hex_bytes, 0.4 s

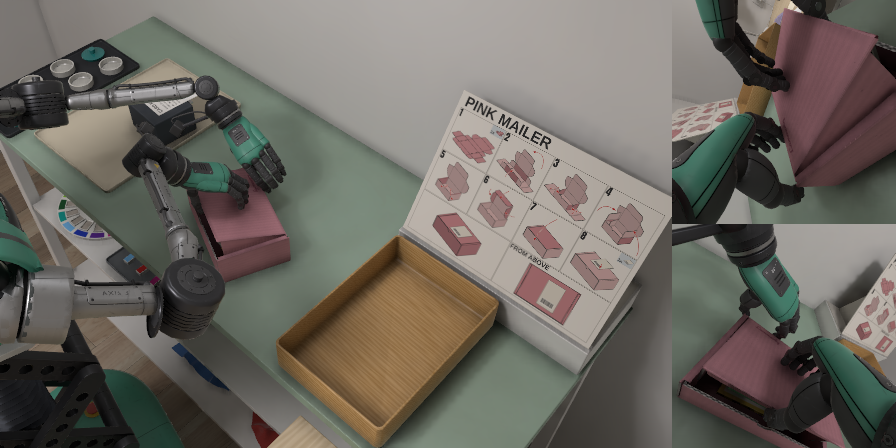R -239 1043 980, 7 100 3, 91 -8 40, 63, tips 15 10 124, 21 87 125, 4 89 124, -12 86 121, -28 82 109. L -158 1077 1090, 40 91 9, -41 9 91, 60, tips 15 -9 125, 21 -85 126, 4 -84 125, -13 -85 122, -27 -87 109. Base. Camera 1947, 0 75 66, 100 0 0

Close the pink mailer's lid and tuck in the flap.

8087C083B99F7F180D8277FE8177F68097F47FF8008008008007DD7FE80082880D8008008008008008006098008008007F47FC802800800800800800800800800800800800800
